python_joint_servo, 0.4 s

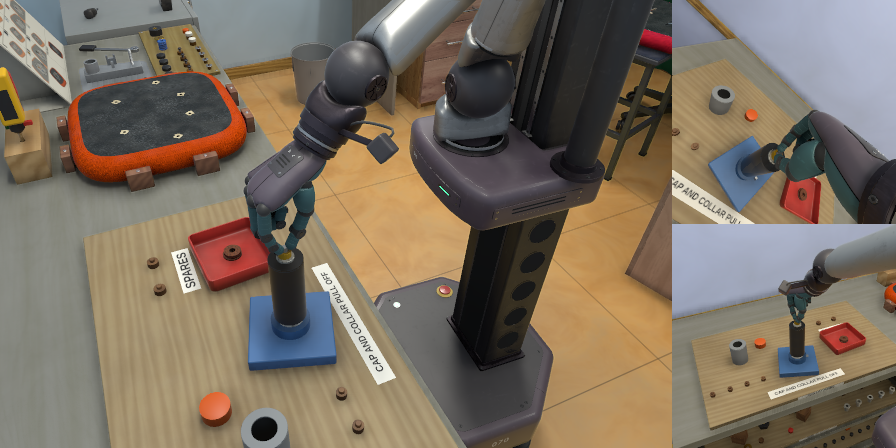R joints -83 19 -60 112 14 21 7, 483 229 983, 3 0 -100, 98 19 3, 0, tips 15 37 123, 17 55 124, 7 43 70, -10 41 63, -22 39 57. Torso joints 617. Camera 596 759 1478, -25 -72 -65, -94 34 0
arm.servo_j([-1.441, 0.339, -1.043, 1.947, 0.245, 0.372, 0.130])
arm.gripper.move(0.000)
arm.move_thumb(0.015, 0.037, 0.123)
arm.move_index(0.017, 0.055, 0.124)
arm.move_middle(0.007, 0.043, 0.070)
arm.move_ring(-0.010, 0.041, 0.063)
arm.move_little(-0.022, 0.039, 0.057)
torso.move(0.617)

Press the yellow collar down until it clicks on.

arm.servo_j([-1.455, 0.334, -1.057, 1.947, 0.234, 0.382, 0.137])
arm.gripper.move(0.012)
arm.move_thumb(0.015, 0.028, 0.124)
arm.move_index(0.015, 0.066, 0.125)
arm.move_middle(0.007, 0.043, 0.072)
arm.move_ring(-0.010, 0.041, 0.065)
arm.move_little(-0.022, 0.039, 0.058)
